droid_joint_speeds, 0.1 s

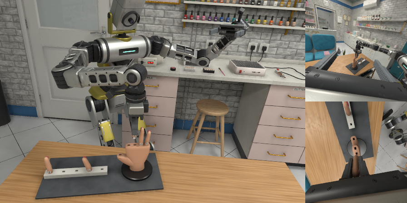R joints 87 36 -75 72 -97 102 153, 544 -236 202, 0 0 -100, -88 47 0, 17. L joints 65 52 -11 79 -50 86 -44, 469 277 498, 23 -97 -7, -97 -23 -7, 110. Torso joints 368. Base. Camera 1105 -602 651, -70 55 -45, 59 80 6

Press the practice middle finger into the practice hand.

[-0.11, -0.02, -0.03, 0.04, -0.05, -0.11, 0.04, 1.00, 0.00, 0.00, 0.00, 0.00, 0.00, 0.00, 0.00, 0.00, 0.000, 0.000, 0.000, 0.00]
